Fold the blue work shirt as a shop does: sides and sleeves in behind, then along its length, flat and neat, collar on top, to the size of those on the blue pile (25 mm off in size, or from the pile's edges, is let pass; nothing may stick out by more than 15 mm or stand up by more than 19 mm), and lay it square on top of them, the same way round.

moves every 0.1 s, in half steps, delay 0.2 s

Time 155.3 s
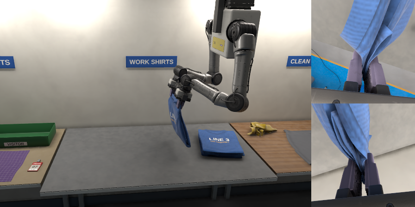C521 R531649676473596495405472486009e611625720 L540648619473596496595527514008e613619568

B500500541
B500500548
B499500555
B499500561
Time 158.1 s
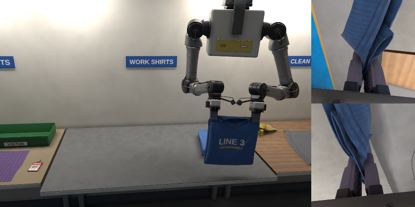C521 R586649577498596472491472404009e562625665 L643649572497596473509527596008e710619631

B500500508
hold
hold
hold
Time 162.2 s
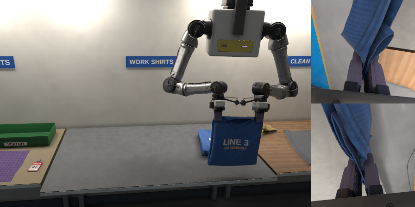C521 R590649576499596472496472404009e530619643 L647649574499596473504527596008e711619636

R499500530504498499500 L499500530504500501500
R498500536506500499500 L500500536506498499500
R498502544506500501500 L498502544506498499500
R497502550508500501500 L496502548506500499500
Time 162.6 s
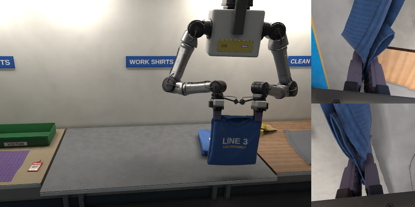C521 R590649580500597474496474403009e529619645 L647649578498597474504526597008e712619638

R498502555508500499500 L498504555508500499500
R500502555508500499500 L501502553508500499500
R499504553510500500500 L501504553510500500500
R499506553510500500500 L501506553508500499500
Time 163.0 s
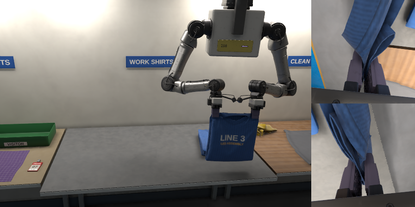C521 R589649592500598480495480402009e527618653 L646649589499598480504520598008e713619645

R499506551508498499500 L499508553508500499500
R501508553508498499500 L499510551508500499500
R501516549508500499500 L502516547508500499500
R504524547506500501500 L504526547506500501500
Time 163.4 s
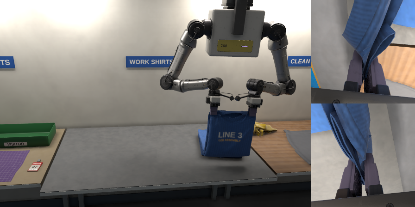C521 R589650602500599485495485401009e526618658 L646650599499599485505515599008e714619650

R504530547506500501500 L504530547506500501500
R503530549506500499500 L504530547506500499500
R501526549506498499500 L502526547506498499500
R501522549 L501522549
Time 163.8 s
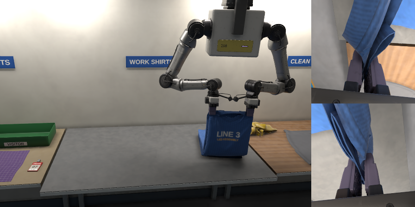C521 R590655612499599490495490401009e525617665 L647655609499599490505510599008e716617657

R503520549 L503520551502500500500
R503520551 L503518549
R503518549 L503518549500500500500
R502518547498500500500 L502520547498500500500
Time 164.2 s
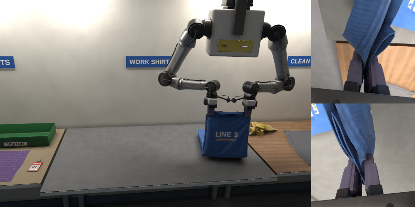C521 R590661624500600492496492400009e522614674 L647661621499600492505508600008e719615665

R502522547496500499500 L502522545494500501500
R502524545494500499500 L502524543492500501500
R502526543492500501500 L502526543492500501500
R503528541492500501500 L503528541492498501500
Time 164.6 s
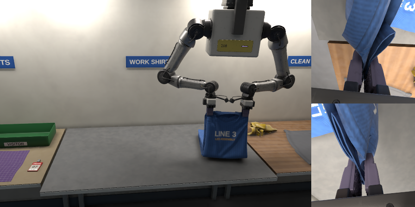C521 R591665634500599490495490401009e521611681 L648665631499599489505511599008e722612672

R502530543492498501500 L503530541492498501500
R501530541492498501500 L503532541494500501500
R501532541492500501500 L501534539492500501500
R504534537492500501500 L501534539492500501500
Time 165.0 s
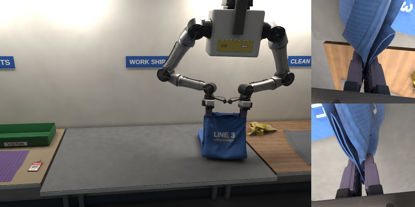C521 R591670641499599484495484401009e520609686 L648671639499599484505516599008e723610677

R504536537492500501500 L501536539492500501500
R502538537492500499500 L502538535492498501500
R502538535492498499500 L500538533492498501500
R500538533494498501500 L500538533494500501500
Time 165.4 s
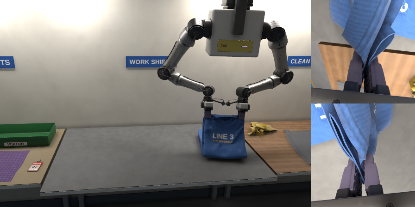C521 R592679650499597477495477403009e521607692 L649679648499597477505523597008e722607683

R501536527494500501500 L503536527494500501500
R502532523494500501500 L502532521494500501500
R501526518 L501526518494500501500
R501520514496498499500 L501520514
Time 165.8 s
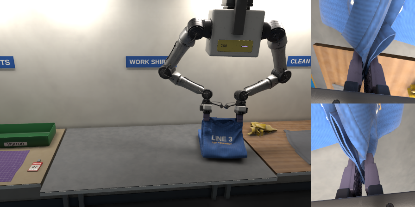C521 R592686656499596473495473404009e523606695 L649686653498596473505527596008e721607686

R501514508 L500514510498498500500
R501510506498500500500 L501510504
L500506502498500500500
hold
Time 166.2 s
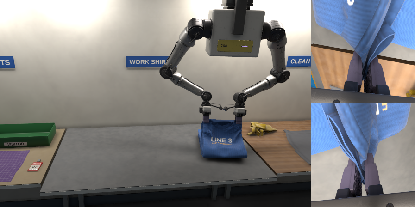C521 R592691660499595470496470405009e525606696 L649691657498595470505530595008e719607687

hold
hold
hold
hold
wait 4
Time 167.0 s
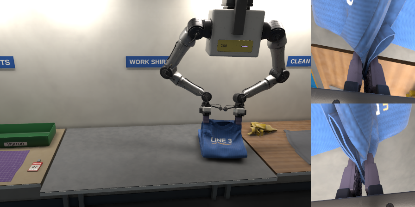C521 R592691660499595470495470405009e525606696 L649692657498595470505530595008e719607687

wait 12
R499502504498500502500 L502502502498500500500
R499506508496500501500 L501506506496498501500
R500510512494498501500 L502510513494498501500
R501514516494498501500 L501514516494500501500
R502520523492500501500 L500518522492500501500
R501524527490500500500 L501522529490500500500
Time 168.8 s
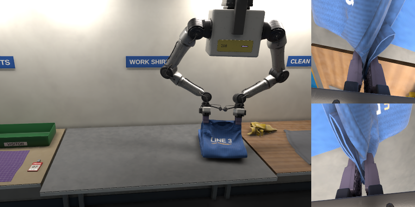C521 R592693661498594467496467406009e527606698 L649693658498594467504533594008e718607689

R501526531488498500500 L500526533488500500500
R501528531488498500500 L503528531487500502500
R503528531488500500500 L503528531487500502500
R501528531487500502500 L503528531488498500500
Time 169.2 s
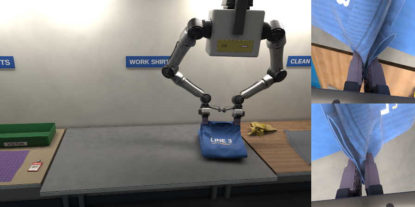C521 R592697666498592461496461408009e529606700 L649698663498592461505539592008e716607691

R503528531487500502500 L501528531488498500500
R501530531488500500500 L501528529486500501500
R501530529486500500500 L503528529486500501500
R499530528486500501500 L503530529486500500500
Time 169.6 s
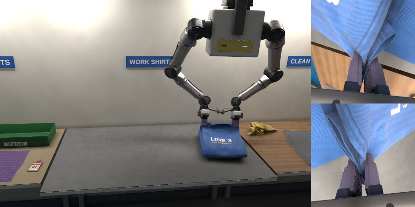C521 R593704674497588452496452413009e536607702 L650704671498588452504548587008e709608694

R501530529486500501500 L501530529484500499500
R501530529484500501500 L501530529484500501500
R501530527486500501500 L501528527486498501500
R501528527487500502500 L502528525488498500500
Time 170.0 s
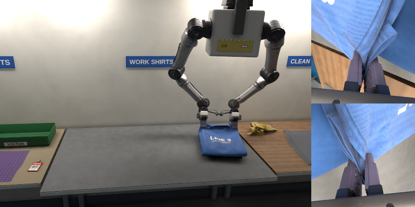C521 R593711680497582442496442418009e544610701 L650711677497581442504558581008e701610694

R500524522487500502500 L500524520488500500500
R499518516490500500500 L501518516490500500500
R500512510494500501500 L502512511494500501500
R501508508 L501508508496500501500
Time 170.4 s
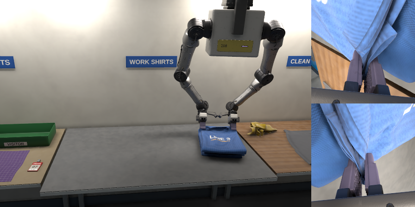C521 R593716684497576435496435424009e552613699 L650716681497576435503565576008e694613693

R501504504498500500500
hold
hold
hold
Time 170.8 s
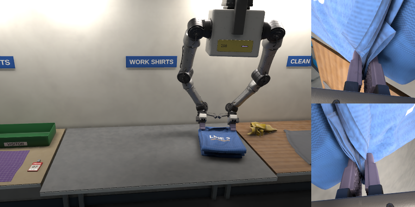C521 R593718686496574433496433426009e556614698 L651718683496574433503567574008e689614692

hold
hold
L500500502
L502500502
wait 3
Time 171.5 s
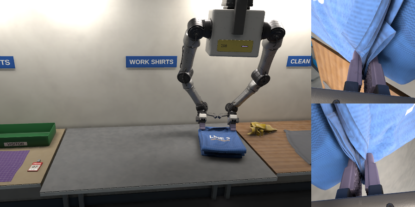C521 R593718686497574433496433426009e556614698 L651718683497574433503567574008e689614692

hold
R501504506496498501500 L501502504496500499500
R502506513492498501500 L500504510492500499500
R501508516489500502500 L500506514490500498500
R501508516489502502500 L501506514488500500500
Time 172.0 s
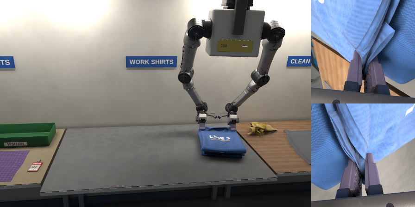C521 R593718686497573431497431427009e557614698 L651718684497573432503568573008e688614691

R501508514490500500500 L502506513488500500500
R500504510492500501500 L500504510492500501500
R499500504496500501500 L499500504
L502498500498500500500
